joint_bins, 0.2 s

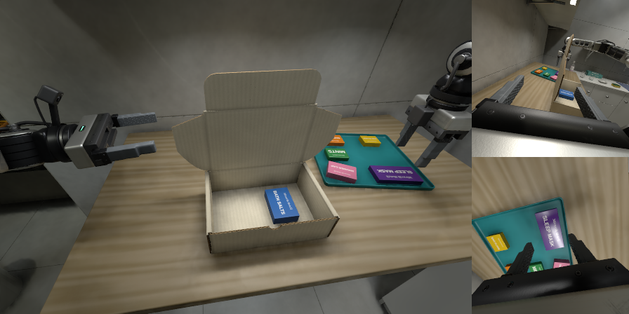R joints 117 64 -122 76 -77 86 -74, 472 -457 980, 0 0 -100, -99 13 0, 69. L joints 93 66 -109 101 15 45 -113, 468 140 1067, 21 -98 0, -98 -21 0, 100. Torso joints 396. Base. Head -4 40. Camera 125 -6 1279, 76 -5 -64, -7 -100 0

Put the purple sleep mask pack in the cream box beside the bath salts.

125 128 128 128 128 125 128 161 128 128 128 128 128 128 128 232 128 128 128 128 128 128
